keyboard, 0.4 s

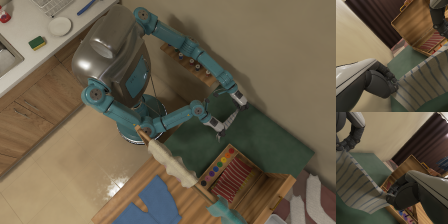R 211 1283 358, 19 97 -15, 77 -24 -59, 0, tips 16 44 121, 21 58 124, 4 61 123. L 343 1283 497, 18 97 -15, -75 23 62, 0, tips 16 -43 122, 21 -57 124, 4 -58 124. Base. Camera 2226, -5 94 35, 100 6 0

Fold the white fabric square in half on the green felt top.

R> f1 s1 x1 L> f1 s1
